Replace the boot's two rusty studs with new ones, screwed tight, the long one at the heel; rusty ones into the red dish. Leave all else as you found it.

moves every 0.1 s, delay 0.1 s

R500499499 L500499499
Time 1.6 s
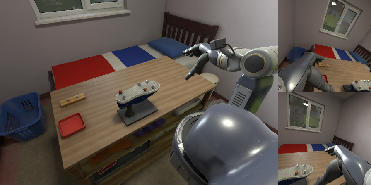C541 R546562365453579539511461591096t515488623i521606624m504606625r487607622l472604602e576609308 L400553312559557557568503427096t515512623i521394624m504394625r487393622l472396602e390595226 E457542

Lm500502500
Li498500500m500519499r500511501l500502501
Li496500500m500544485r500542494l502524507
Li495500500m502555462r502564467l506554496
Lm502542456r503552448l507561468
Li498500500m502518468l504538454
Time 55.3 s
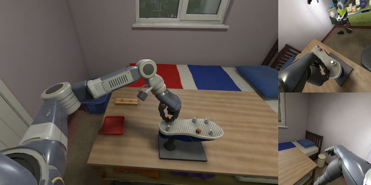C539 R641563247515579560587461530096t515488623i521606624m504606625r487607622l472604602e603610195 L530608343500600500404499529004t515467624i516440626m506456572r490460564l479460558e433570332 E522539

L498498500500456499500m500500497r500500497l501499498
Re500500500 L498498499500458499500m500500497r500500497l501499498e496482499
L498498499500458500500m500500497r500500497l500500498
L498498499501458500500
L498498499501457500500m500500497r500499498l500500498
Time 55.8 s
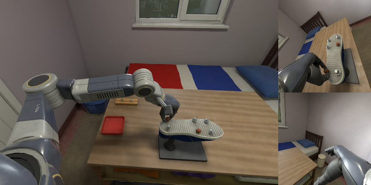C539 R641563247515579560587461530096t515488623i521606624m504606625r487607622l472604602e603610195 L529608343500600499414499449004t515467624i516440626m506456568r491460560l479460555e428561331 E522539

L498498499501453500500
L499497499500449500500m500500497r499499498l500499498e547488510
L499497499500447500500
L499498499501453501500e550495504
L499499499501473501500t501488496m500499499r500498499l500499499
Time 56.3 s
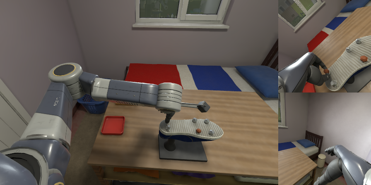C539 R641564247515579560587461530096t515488623i521606624m504606625r487607622l472604602e602610195 L529607343501600500496500400004t515467624i516441626m506456564r490459557l479459552e454555336 E522539

hold
hold
L498500499
hold
hold
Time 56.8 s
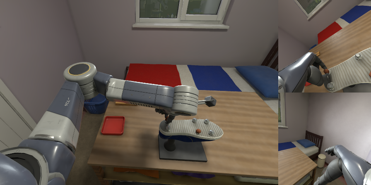C539 R640564247515579560587461530096t515488623i521606624m504606625r487607622l472604602e602610195 L529607343500600500511500401004t515468624i516441626m506455563r490458556l478458551e456555335 E522539

hold
hold
Lt500492498i501509497
Lt500498500i500502500
L499499500500501500500t500501500i500499500
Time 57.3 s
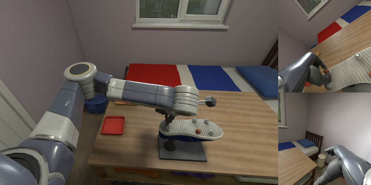C539 R641564247515579560587461530096t515488623i521606624m504606625r487607622l472604602e602610195 L529607343500600500511500401005t515468624i516441626m506455563r490458556l478458551e456555335 E522539

L499500500500504500500t501502500i500498500
L499500500500520500500t501503499i500497499
L498500499499538500500t500505500i499493500m500500501r500500501l500500501e458501498
L498500499499546499500i499494500m500502504r500500503l501502503
L498500499500548499500t500502500m500503505r500501504l500501503e451509492
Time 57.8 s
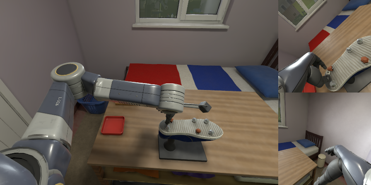C539 R640564247515579560587461530096t515488623i521606624m504606625r487607622l472604602e602610195 L529607343499600499472499404012t515473624i515435626m506455564r490458556l478458552e447554335 E522539

L499500499500547499500m500500505r500502507l501502505
Re500500501 L500501499500546499500t500499500m500500504r500501504l500501503e467507490
L500501500500543499500r500500504
L499500500500541499500m500500502r500500502l500500502
L499500499500541500500m500500502r500500502
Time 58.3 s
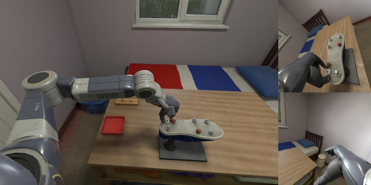C539 R641564247515579560587461530096t515488623i521606624m504606625r487607622l472604602e603610195 L530608343500600500409500458013t515473624i515433626m506457570r490459563l478461557e428559331 E522539

L499500499500541500500m500500502r500500502e507518502
L499501499500542500500i501501499m500500502r500500502l500500501
L499500499500545500500m500500502
L500499498500542499500m500500502l501500501e527510507
L500499498500524499500m500499502
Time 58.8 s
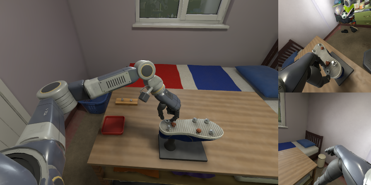C539 R641563247515579560587461530096t515488623i521606624m504606625r487607622l472604602e603610195 L529608343500600499407500536013t515473624i516434625m506457573r490459566l478461559e433569332 E522539

hold
L498500500501501500500i499500501
L498500500t500495500i499502501
Li500503500
Li501506500
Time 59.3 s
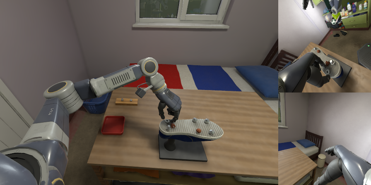C539 R641563247515579560587461530096t515488623i521606624m504606625r487607622l472604602e603610195 L530608342500600500412500548011t515471624i515434626m506456574r490459566l479461559e437570333 E522539

Lt500496500i501506500
Lt500496500i500505500
Lt500496500i500506500
Lt499496500i500506500
Lt500496500i501506500
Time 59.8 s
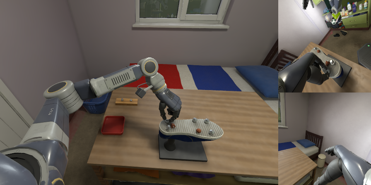C539 R641563247515579560587461530096t515488623i521606624m504606625r487607622l472604602e603610195 L530608342500600500412500548000t515464624i516443626m506456574r490459566l479461559e437570333 E522539

Lt500496500i501506499
Lt500496500
Lt500496500
Lt500498499
Lt500494498i501507498m500500498r500500498l500500499
Lt500496498i500505498m500500497r500500497l500500497
Lm500500497
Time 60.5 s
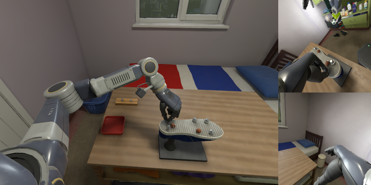C539 R641563247515579560587461530096t515488623i521606624m504606625r487607622l472604602e603610195 L530608342500600500412500548000t515460624i517448625m506456573r490459565l479460559e437570333 E522539

L499497499500499500500i501504499m500500498
L499491499500497500500t500501500i500498501m500501500l500500501
L500487498500493500500t500509501i499490501m500500502r500500502
L501488497500487500500t500513501i498486500m500500503l500500502
L502491496500483500500t500511500i498487499l500500502
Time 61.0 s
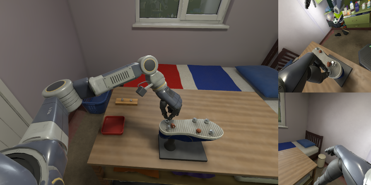C539 R641563247515579560587461530096t515488623i521606624m504606625r487607622l472604602e603610195 L530604342500600500409500541000t515464625i516444626m506457572r490459564l479460558e435568333 E522539

L503494495500481500500r500500501e490489498
L504496494500481500500i500497500
L504497494500481500500
L504498494500481499500
L505499493500481499500
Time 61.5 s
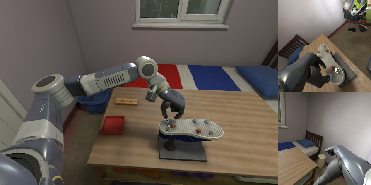C539 R641563247515579560587461530096t515488623i521606624m504606625r487607622l472604602e603610195 L532601340500600500400500506013t515473624i515433625m507456574r490459566l479460559e431562332 E522539

L505499493500483500500e501483500
L502499495500491500500e501488500
Le501498500
hold
hold
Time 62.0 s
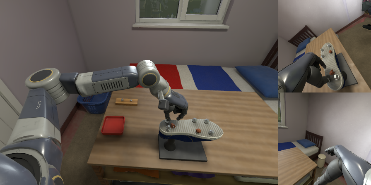C539 R641564247515579560587461530096t515488623i521606624m504606625r487607622l472604602e603610195 L534601338500600500401500487013t515473624i515433626m507456574r490459566l479460559e430558332 E522539

hold
hold
hold
L499510499500499500500
L499520499
L499519499
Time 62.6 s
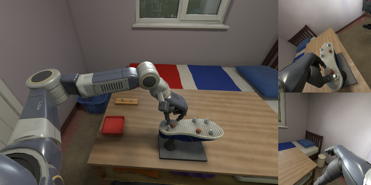C539 R641563247515579560587461530096t515488623i521606624m504606625r487607622l472604602e603610195 L534604338500600500401500487013t515473624i515433626m507456574r490459566l479460559e430559332 E522539

L499514500501500500500
L499507500
L499502499
hold
Lt500495500i500504500
Li500505500
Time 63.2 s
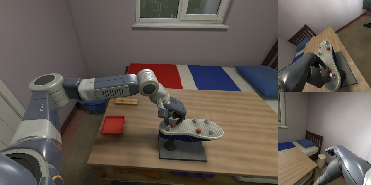C539 R641563247515579560587461530096t515488623i521606624m504606625r487607622l472604602e603610195 L534609338500600501401500486013t515473624i515434625m507456574r490459566l479460559e430562332 E522539

Lt500495500
Lt500496500i501507500
Lt500496500i501507499
Lt500496500i501508499
L497502499t500496500i501509499
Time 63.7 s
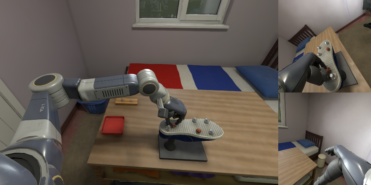C539 R641563247515579560587461530096t515488623i521606624m504606625r487607622l472604602e603610195 L535609338501600501401501486003t515466624i515438626m507456574r490459566l479460559e430562332 E522539

Lt500496500
Lt500499500i501505499
Lt501495498i502509497m500500499r500500499l500500499
Lt501491496i502513495m500500497r500500497l500500497
Lt501489496i502514495l501500497
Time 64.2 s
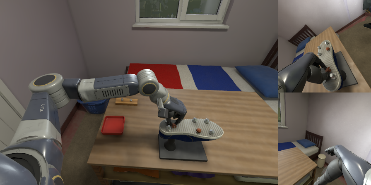C539 R641563247515579560587461530096t515488623i521606624m504606625r487607622l472604602e603610195 L535609338501600501401501486001t515464625i516440626m507456574r490459566l479460559e430562332 E522539

Lm500500497r500500497
Lm500500497r500500497l501499498
Lm500500497l500500498
Lm500500497r499500497l500500498
Lm500500497r499500497l500500498
hold
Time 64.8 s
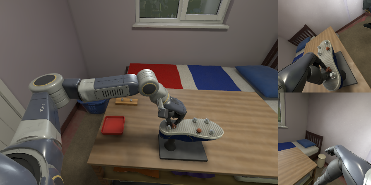C539 R641563247515579560587461530096t515488623i521606624m504606625r487607622l472604602e603610195 L535609338501600501401501486000t515463624i516442626m507456568r490460560l479460555e430562332 E522539

L498498500m500500497r500499497l500499498
L498493500
L498488499t501491497i501509497m500500497l500499498e502490500
L499485499t500497499i500503499m500499498r500499499l500499499
L499484499t501496499i501504499r500498499
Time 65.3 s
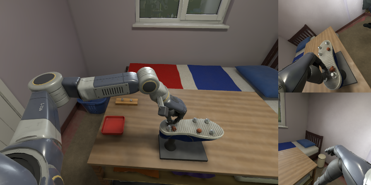C539 R641563247515579560587461530096t515488623i521606624m504606625r487607622l472604602e603610195 L534607338500600501401500486000t515459623i517448624m507456564r490459557l478459552e431560332 E522539

L499487499t500501502i500500502m499501511r500501510l501502508
Lt500500502r500502510
Lt500498501i500502500
Lt500499500i500503499r500500502
L499499499500494500500t500502500i500499500l500500501
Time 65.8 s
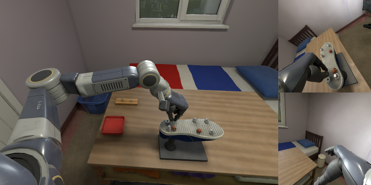C539 R641563247515579560587461530096t515488623i521606624m504606625r487607622l472604602e603610195 L534602338500600501401500486000t515460625i517447626m506457574r490460566l479461559e431558332 E522539

L499499498499487500500t500510500i499491501
L499499497499483500500t500516500i499483500
L499499497499481501500t500515499i498483499
L499499497499481501500e506483500
L499499497499481501500i499495500
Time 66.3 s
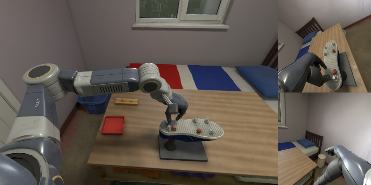C539 R641563247515579560587461530096t515488623i521606624m504606625r487607622l472604602e603610195 L534602337499600499407499463013t515474625i516434626m506456575r490460566l479461560e431553332 E522539

L499499498499481501500t500502500i500498500
L499500498500482500500
L499499498500482500500
L499499498499481501500e514489502
L499499497499481501500
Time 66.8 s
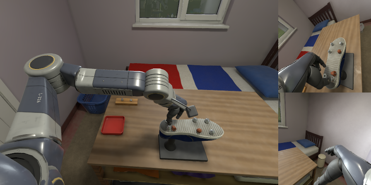C539 R641563247515579560587461530096t515488623i521606624m504606625r487607622l472604602e603609195 L534601336499600497425497433021t515478624i515429625m506456575r490460566l479461560e436546332 E522539

L499499497499482500500
L499500498499482500500e517491500
L499499499499481501500
L499499498499481501500
L499499497499482501500
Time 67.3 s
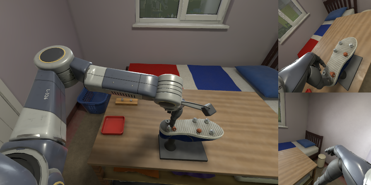C539 R641563247515579560587461530096t515488623i521606624m504606625r487607622l472604602e603610195 L534601335499600495454495412021t515478624i515429625m506456575r490460566l479461560e445541332 E522539

L499499498499482501500
L499499498499481501500e519493499
L498500498499481501500
L498499497499482501500
L499499497499482500500
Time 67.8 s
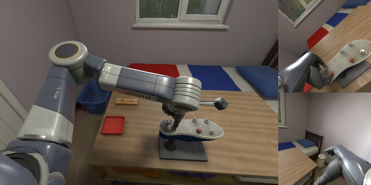C539 R641563247515579560587461530096t515488623i521606624m504606625r487607622l472604602e603610195 L534601334500600492491492401021t515478624i515429625m506456575r490460566l479461560e457539332 E522539

L499499497499482500500
L499500498500487501500
hold
L498500500500499500500
hold
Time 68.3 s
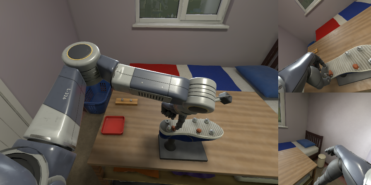C539 R640563247515579560587461530096t515488623i521606624m504606625r487607622l472604602e603610195 L534601333501600492514492401021t515478624i515429625m506456575r490460566l479461560e462539332 E522539

L498499499
L499499499
hold
hold
L499510498498503500500
L500519498496506499500e496509503
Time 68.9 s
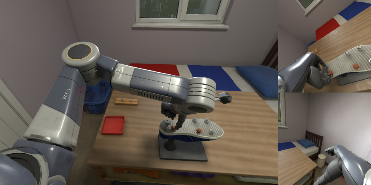C539 R641563247515579560587461530096t515488623i521606624m504606625r487607622l472604602e603610195 L534601333501600492514491401021t515478624i515429625m506456575r490460566l479461560e462539332 E522539

L499519499
L499514499499502500500
L499507499
L499502499
hold
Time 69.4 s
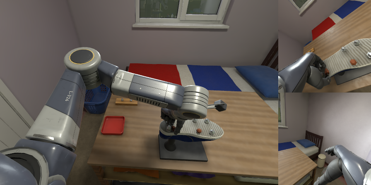C539 R641564247515579560587461530096t515488623i521606624m504606625r487607622l472604602e603610195 L535609333500599488507488401020t515478624i515429625m506456575r490460566l479461560e462543333 E522539

Lt500496500i500503500
Lt500495500
Lt500495500i500503500
Lt500496500i500504500
Lt500496500
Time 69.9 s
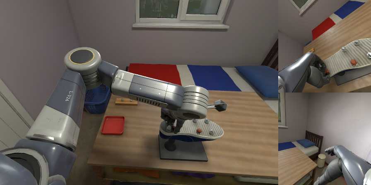C539 R641564247515579560587461530096t515488623i521606624m504606625r487607622l472604602e603610195 L535609333501599488507488401015t515474624i515430625m506457574r490460566l479461560e461543333 E522539

Lt500496500i500504500
Lt500496500i500505500
Lt500497500
Lt500497500i500506500
Lt500498499i500504499
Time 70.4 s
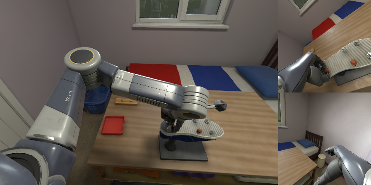C539 R641564247515579560587461530096t515488623i521606624m504606625r487607622l472604602e603610195 L535609333501599489507489401010t515469624i515432626m506457574r490460566l479461560e461543333 E522539

Lt501494498i501508498m500500498r500500498l500500498
Lt501490496i502512496m500500497r500500497
Lt501490497l501500497
Li501512497m500500497r500500497
Lm500500497r500500497l501499498
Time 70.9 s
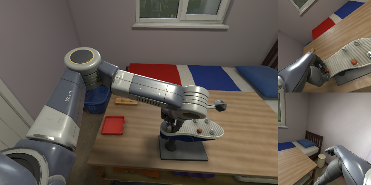C539 R641564247515579560587461530096t515488623i521606624m504606625r487607622l472604602e603610195 L535609333501599488507488401008t515468623i516433625m506457572r490460563l479461557e461543333 E522539

Lm500500497l500500498
Lm500500497r500500497l500500498
Lt501493498i501508498
L497500498t500497499i500503499m500500501r500499500l500499500
L498500498501500500500t500501500i500499500r500500502l500500501
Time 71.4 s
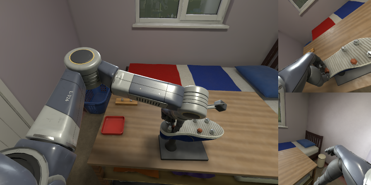C539 R640564247515579560587461530096t515488623i521606624m504606625r487607622l472604602e603610195 L535609333501599488507488401008t515468624i515434625m506456567r490460559l479460554e461543333 E522539

L499500499505501500500t500502500i500498500
L500500500509501501500t500503500i500496500
L500500500507501500500i500497500
L500500500503501500500t500502500i500499500l501500501
Lt500503500m500500502r500500502l500500502
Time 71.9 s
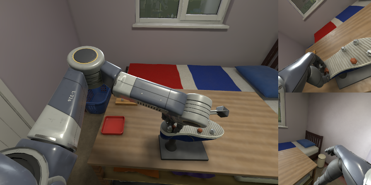C539 R641564247515579560587461530096t515488623i521606624m504606625r487607622l472604602e603610195 L535609333500600497506497400013t515472624i515430625m506456569r491460561l479460555e464542333 E522539

Lt500504500m500501503
Lt500497501i500503501m500500505r500500504l500501503
Lt500497500i500503500
Lt500496500i500505500l500500502
Lt500496500i500506500
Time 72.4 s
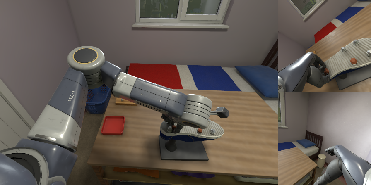C539 R641564247515579560587461530096t515488623i521606624m504606625r487607622l472604602e603610195 L535609333500600498505498400012t515471624i515432626m506457574r491460565l479461559e464542333 E522539

hold
Lt500498499i500503499
Lt501494498i501507498m500500498r499499498l500500498
Lt501489496i501511496m500500497r500500497l501500497
Lt501489497i501509497
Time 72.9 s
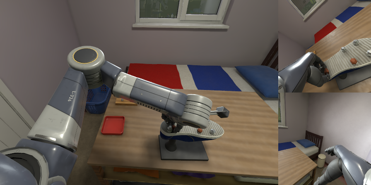C539 R641564247515579560587461530096t515488623i521606624m504606625r487607622l472604602e603610195 L535609333500600498505498400010t515471624i515435625m506457574r490460565l478461559e464542333 E522539

Lt501488497i501510497m500500497r500500497l501499497
Lm500500497r500500497
Lm500500497l500500498
Lm500500497r500500497l500500498
hold
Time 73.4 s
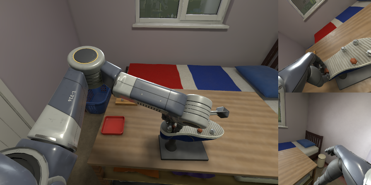C539 R641564247515579560587461530096t515488623i521606624m504606625r487607622l472604602e603610195 L535609333500600498505498400009t515470624i515435625m506456569r490460561l479460555e464542333 E522539

L499496499m500500497r500499497l500499498
L499492500
L498488501m500500497l500499498
L498486502r499499499e497491498
L498486502e498490497
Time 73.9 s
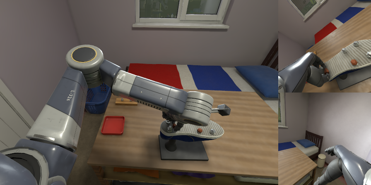C539 R640564247515579560587461530096t515488623i521606624m504606625r487607622l472604602e603610195 L535606333500600498505498400009t515470624i515435625m506456565r491459557l479459552e463541333 E522539

L498487502t500489497m500499498r499499499l500499499
L498492501
hold
L499499500r500499499
hold
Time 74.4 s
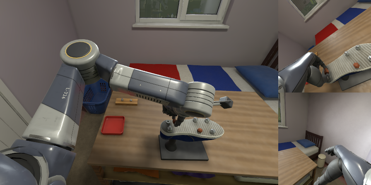C539 R641563247515579560587461530096t515488623i521606624m504606625r487607622l472604602e603610195 L535601335500600498505498400009t515470624i515435625m506455562r490458556l478458551e462538332 E522539

hold
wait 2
L492496502501499500500
L484493506
L474495511502498499500
L465500515502497499500e466496499
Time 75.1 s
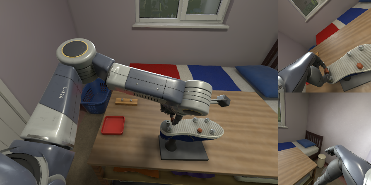C539 R640564247515579560587461530096t515488623i521606624m504606625r487607622l472604602e602610195 L532600336500600499506499400009t515470624i515435625m506455562r490457556l478458551e459537332 E522539

L459507519503497499500e461498497
L456514520504496499500e459505497
L455519519504495499500e458519498
L456522519505495499500e459524497
L457524519505495500500e463517493
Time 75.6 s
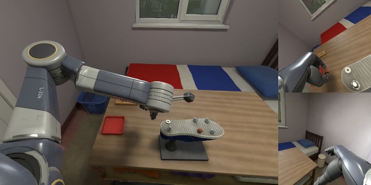C539 R641564247515579560587461530096t515488623i521606624m504606625r487607622l472604602e603610195 L511605346502600505513505401009t515470624i515435625m506455562r490457556l478458551e437540331 E522539

L458524519505495500500e466511490
L458525518505495499500e468511488
L458525518505495499500e467509486
L458525518505496499500e470511484
L458524519505495499500e472511484
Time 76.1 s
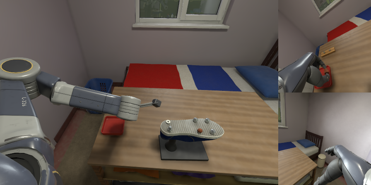C539 R641564247515579560587461530096t515488623i521606624m504606625r487607622l472604602e603610195 L488619357502599514523513404009t515470624i515435625m506455562r490457556l478458551e418547325 E522539

L458524519505495499500e473513483
L459524518505496499500e476512483
L462523516504496500500
L468522514503497500500
L479520509502498500500
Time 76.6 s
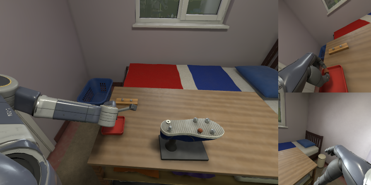C539 R641563247515579560587461530096t515488623i521606624m504606625r487607622l472604602e603610195 L465632368502597522531521407009t515470624i515435625m506455562r490457556l478458551e404554315 E522539

L488516505e498511498
L495509501501499500500e501505501
hold
hold
hold
